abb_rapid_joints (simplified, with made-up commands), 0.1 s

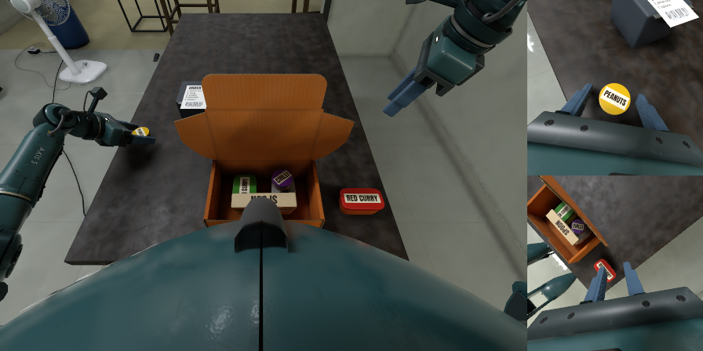R joints 101 64 -88 113 -79 81 -13, 442 -235 262, 16 25 -95, 89 -46 3, 30. L joints 32 38 -16 63 -106 61 -53, 607 362 23, 54 -44 -72, -64 -77 0, 78. Torso joints 327. Base. Head 0 55. Camera 101 -1 524, 57 0 -82, -1 -100 0
T_ROB_R: MoveAbsJ [100.8,64.1,-88.2,112.7,-78.9,81.5,-13.2], v10, fine, tool0;
T_ROB_R: g_MoveTo 30.5;
T_ROB_L: MoveAbsJ [32.1,38.0,-16.2,62.6,-105.6,61.2,-53.5], v10, fine, tool0;
T_ROB_L: g_MoveTo 77.7;
Set_torso [327.2];
Set_base [0.0,0.0,0.0];
Set_head [-0.4,55.1];

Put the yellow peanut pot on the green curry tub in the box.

T_ROB_L: MoveAbsJ [31.8,38.0,-16.2,63.1,-105.9,60.9,-52.7], v20, fine, tool0;
T_ROB_L: g_MoveTo 46.7;
Set_base [0.0,0.1,0.0];
